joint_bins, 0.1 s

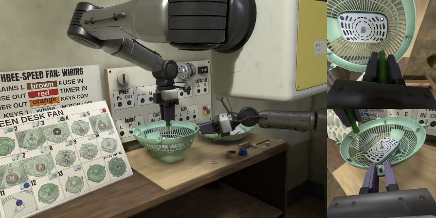R joints -11 37 -24 123 -143 20 -10, 404 -156 133, 73 63 -26, 65 -76 0, 16. L joints 96 8 -117 97 93 -64 -17, 462 -29 197, 0 0 -100, -97 23 0, 20. Torso joints 430. Base. Camera -314 591 431, 77 -60 -20, -62 -78 -6

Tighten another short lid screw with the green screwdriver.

128 128 128 127 128 127 128 24 129 128 126 129 128 130 83 31 129 128 128 128
